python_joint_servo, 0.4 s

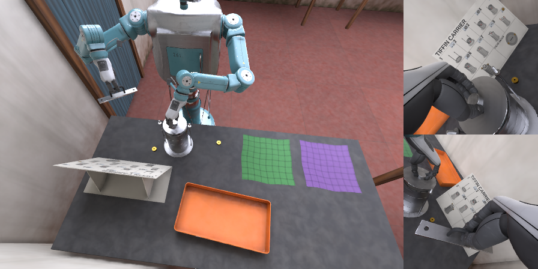R joints 64 55 -26 123 72 -99 29, 451 -268 352, 0 0 -100, 94 34 0, 0, tips 15 38 124, 22 48 125, 4 46 124. L joints 76 16 -69 98 44 -84 52, 523 -11 227, -1 -1 -100, -93 36 0, 21, tips 15 -26 125, 21 -63 126, 4 -62 125. Torso joints 341. Base. Camera 1022 147 965, -51 -2 -86, -7 100 2
right.servo_j([1.112, 0.967, -0.446, 2.139, 1.256, -1.734, 0.499])
right.gripper.move(0.000)
right.move_thumb(0.015, 0.038, 0.124)
right.move_index(0.022, 0.048, 0.125)
right.move_middle(0.004, 0.046, 0.124)
left.servo_j([1.330, 0.277, -1.209, 1.704, 0.763, -1.459, 0.912])
left.gripper.move(0.021)
left.move_thumb(0.015, -0.026, 0.125)
left.move_index(0.021, -0.063, 0.126)
left.move_middle(0.004, -0.062, 0.125)
torso.move(0.341)
base.move(0.000, 0.000, 0.000)

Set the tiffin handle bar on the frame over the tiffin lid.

right.move_thumb(0.018, 0.049, 0.121)
right.move_index(0.021, 0.041, 0.122)
right.move_middle(0.004, 0.045, 0.123)
left.servo_j([1.316, 0.283, -1.213, 1.700, 0.748, -1.438, 0.910])
left.gripper.move(0.007)
left.move_thumb(0.016, -0.036, 0.122)
left.move_index(0.020, -0.054, 0.123)
left.move_middle(0.004, -0.059, 0.124)
